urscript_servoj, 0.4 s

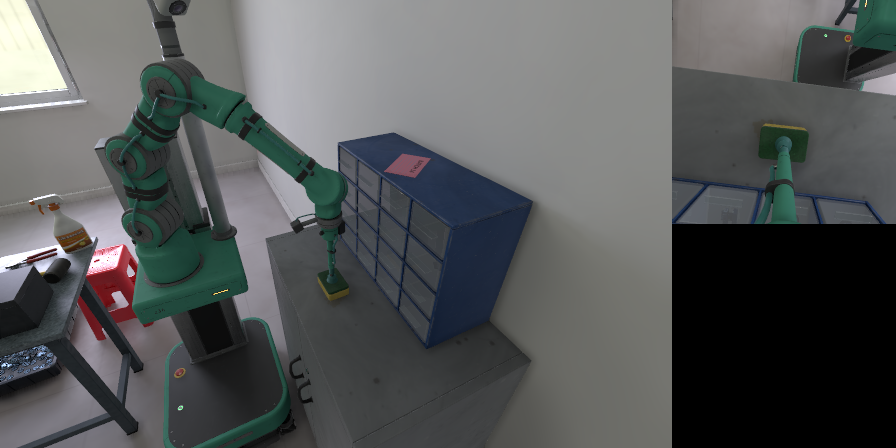R joints -59 11 23 98 -15 56 -62, 313 425 27, 1 0 -100, -96 -29 -1, 40. Torso joints 568. Camera 925 186 670, -76 32 -56, 41 91 -3
servoj([-1.0350, 0.1864, 0.4023, 1.7082, -0.2660, 0.9810, -1.0881])
rq_move(0)
set_torso([0.568])

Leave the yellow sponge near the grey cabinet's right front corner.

servoj([-0.9283, 0.2595, 0.3776, 1.6291, -0.2706, 1.0214, -1.2124])
